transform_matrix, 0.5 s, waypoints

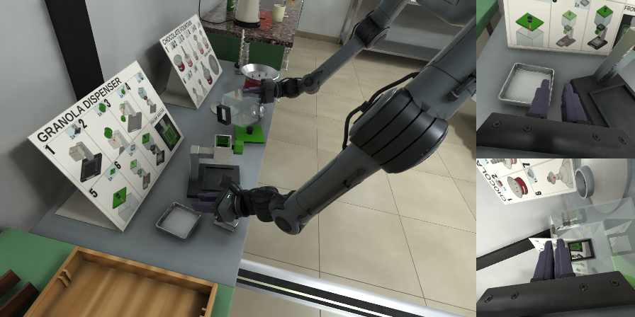R 509 -278 124, 93 35 -12, -18 12 -98, 7. L 527 292 63, 86 -17 -48, -20 -98 0, 24. Base. Camera 390 758 667, 8 -75 -66, -97 -20 11
right matrix: 0.329 -0.175 0.928 0.509 -0.928 0.121 0.352 -0.278 -0.174 -0.977 -0.123 0.124; gripper: 0.007
left matrix: 0.474 -0.196 0.859 0.527 -0.094 -0.981 -0.171 0.292 0.876 0.000 -0.483 0.063; gripper: 0.024
base: 0.000 0.000 0.000

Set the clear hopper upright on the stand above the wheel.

right matrix: 0.368 -0.179 0.912 0.503 -0.925 0.027 0.379 -0.249 -0.093 -0.984 -0.155 0.184; gripper: 0.000
